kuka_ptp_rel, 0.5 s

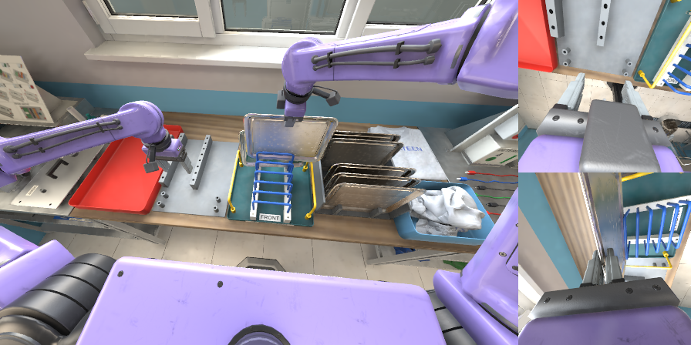R joints 145 8 41 93 -28 -64 -20, 551 -52 1156, 30 0 -95, -95 -1 -30, 11. L joints 138 72 39 122 -52 -94 71, 419 310 1040, 0 0 -100, -1 -100 0, 70. Torso joints 828. Base. Head 5 58. Camera 119 7 1530, 53 5 -85, 9 -100 0

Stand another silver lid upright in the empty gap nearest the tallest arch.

R: PTP_REL {A1 -6.47, A2 -4.57, A3 -2.51, A4 -0.31, A5 -4.79, A6 8.54, A7 -0.36}
R: GRIP(0.0)
L: PTP_REL {A1 0.03, A2 0.11, A3 -0.03, A4 0.01, A5 -0.03, A6 -0.04, A7 -0.04}
